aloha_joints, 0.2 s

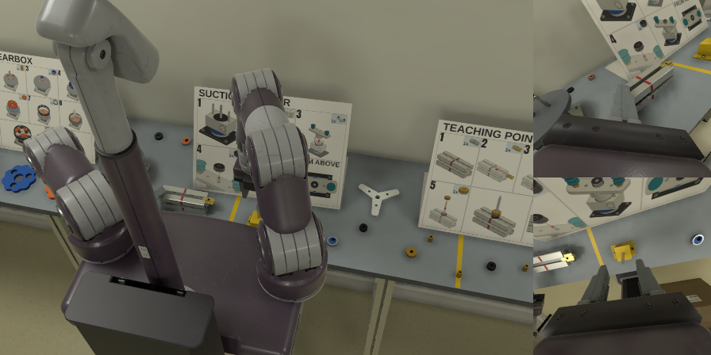R joints -27 33 51 78 0 16 -151, 395 -21 138, 3 2 -100, -5 -100 -2, 48. L joints 50 91 27 79 -77 -81 134, 398 259 63, 84 -49 -23, -53 -71 -46, 0. Torso joints 889. Base. Camera -501 -326 1417, 59 18 -79, 24 -97 -5
[0.873, 1.592, 0.477, 1.382, -1.338, -1.407, 2.337, 0.00, -0.463, 0.576, 0.892, 1.354, 0.008, 0.286, -2.638, 0.51, 0.889, 0.000, 0.000, 0.000]

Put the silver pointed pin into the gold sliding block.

[0.872, 1.591, 0.477, 1.383, -1.334, -1.403, 2.335, 0.00, -0.459, 0.629, 0.875, 1.317, -0.002, 0.327, -2.676, 0.51, 0.889, 0.000, 0.000, 0.000]
